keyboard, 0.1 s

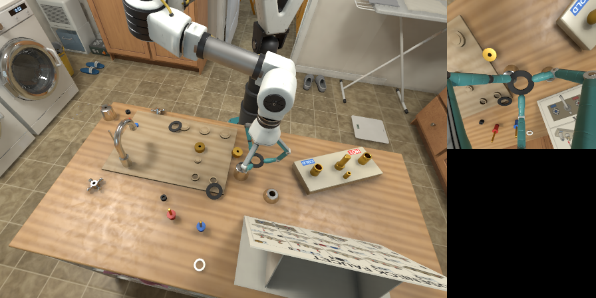R 132 605 384, 0 100 0, 39 0 -92, 46, tips 0 -30 170, 26 15 171, -25 15 171. Base. Camera 698, 4 81 59, 100 -5 0

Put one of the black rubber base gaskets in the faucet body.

> d24 f1 x15
